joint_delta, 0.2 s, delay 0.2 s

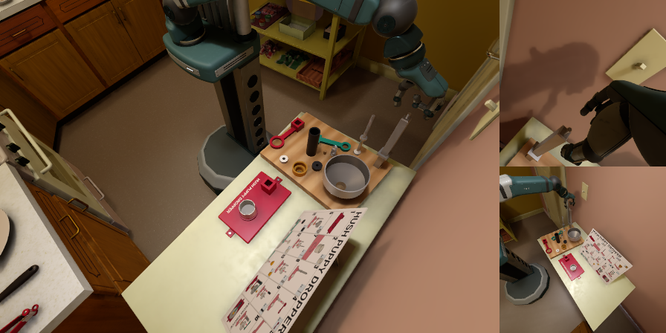R joints -99 58 43 42 7, -81 767 302, -7 -1 -100, -6 100 0, 36, tips 15 12 124, 15 82 126, 6 43 74. Torso joints 668. Base. Camera 472 845 788, -29 -44 -85, -72 68 -11

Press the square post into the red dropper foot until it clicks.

R499516536448497492t500504500i500493500m499500500 B500500500
